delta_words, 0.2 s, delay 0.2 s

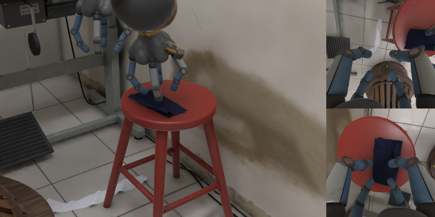R -9 576 1204, 14 98 13, -99 14 2, 64, tips 0 -42 179, 41 0 179, 0 42 179, -41 0 179. L -183 494 1311, 0 100 0, 100 0 -1, 73, tips 0 46 179, 46 0 179, 0 -46 179, -46 0 179. Camera 1078, 0 47 88, 100 -1 0

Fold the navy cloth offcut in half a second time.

R left 1 tipaway 0 open 1t500500500i500500500m500500500r499500500 L down 1 away 1 tipaway 0 open 1t500500500i500500500m500499500r500500500
